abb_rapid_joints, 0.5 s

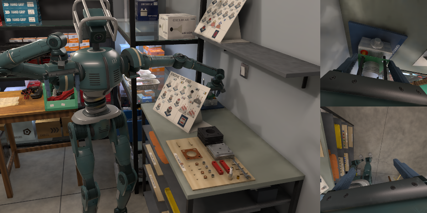R joints 137 62 -103 108 -60 110 -132, 359 -298 418, 0 0 -100, 0 -100 0, 110. L joints 55 86 -88 35 90 -80 -69, 141 810 92, -44 14 -89, -34 -94 2, 88. Torso joints 481. Base. Camera 1524 -628 842, -75 53 -40, 58 82 1
T_ROB_R: MoveAbsJ [137.3,62.3,-103.4,107.8,-59.8,110.5,-131.5], vmax, fine, tool0;
T_ROB_R: g_MoveTo 110.0;
T_ROB_L: MoveAbsJ [55.4,85.7,-88.4,34.7,90.3,-79.5,-68.6], vmax, fine, tool0;
T_ROB_L: g_MoveTo 87.5;
Set_torso [481.2];
Set_base [0.0,0.0,0.0];

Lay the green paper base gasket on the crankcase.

T_ROB_L: MoveAbsJ [55.1,86.0,-88.5,35.8,90.5,-79.2,-67.8], vmax, fine, tool0;
T_ROB_L: g_MoveTo 84.9;
Set_base [0.1,-0.1,0.0];
